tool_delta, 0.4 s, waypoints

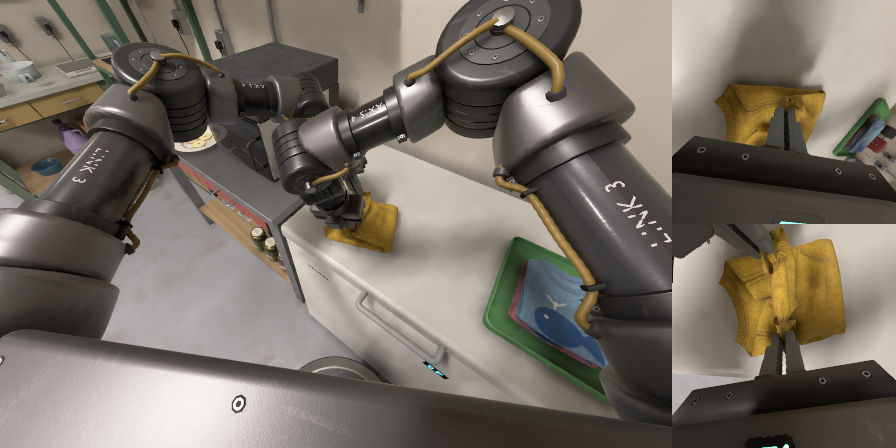R 33 455 358, 29 92 27, 93 -22 -29, 7. L 64 455 473, 46 88 -14, 84 -48 -26, 4. Base. Camera 524, 0 79 62, 100 0 0

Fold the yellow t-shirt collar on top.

R492482522496500499499 L501477519499500500496 B500500500
